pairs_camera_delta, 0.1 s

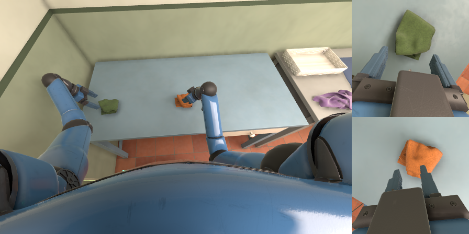R 69 -115 802, -35 4 93, 73 -61 30, 40. L -501 -99 813, 38 32 87, 41 78 -47, 89. Base. Camera 1581, 0 -45 -90

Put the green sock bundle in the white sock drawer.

R: position x=+0 y=+0 z=+0 | L: position x=+1 y=-3 z=+1 rotation rx=+1.5 ry=+0.4 rz=+8.7 grip=+5 | base forward=+0 left=+0 turn_left=+0.0
